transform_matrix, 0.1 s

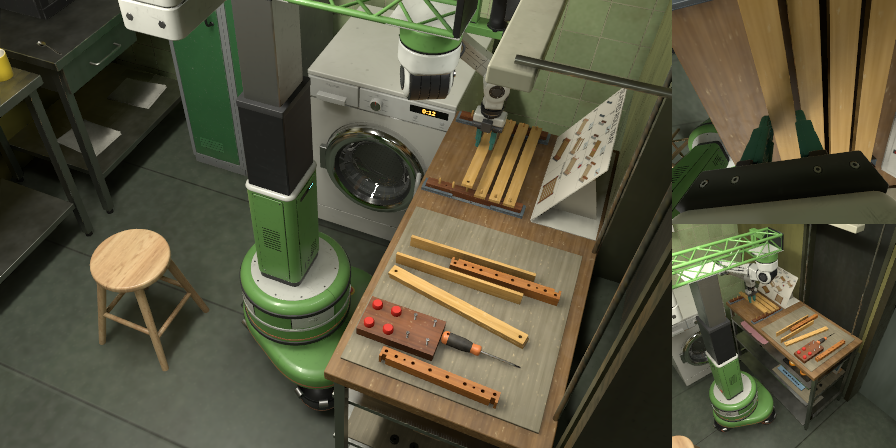R 444 387 933, 1 0 -100, 100 0 1, 33. Base. Camera 673 -1288 2311, -28 62 -73, 91 40 -1
matrix: 0.001 1.000 0.005 0.444 1.000 -0.001 0.004 0.387 0.004 0.005 -1.000 0.933; gripper: 0.033
base: 0.000 0.000 0.000

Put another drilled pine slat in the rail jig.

matrix: 0.002 1.000 0.004 0.445 1.000 -0.002 0.003 0.387 0.003 0.004 -1.000 0.929; gripper: 0.000
